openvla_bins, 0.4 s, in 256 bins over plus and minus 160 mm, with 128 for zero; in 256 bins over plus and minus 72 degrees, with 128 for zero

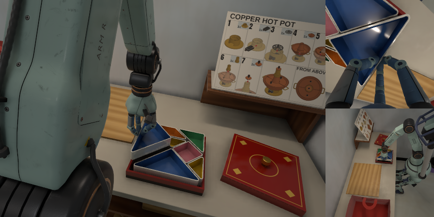R -77 76 660, -10 83 55, -97 -20 12, 0, tips 0 -9 145, 5 3 145, -5 3 145. Base. Camera 528, 10 -83 -55

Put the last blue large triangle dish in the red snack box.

127 141 136 127 129 127 75 128 128 128 128 128 128 128 128 128 128 128 128
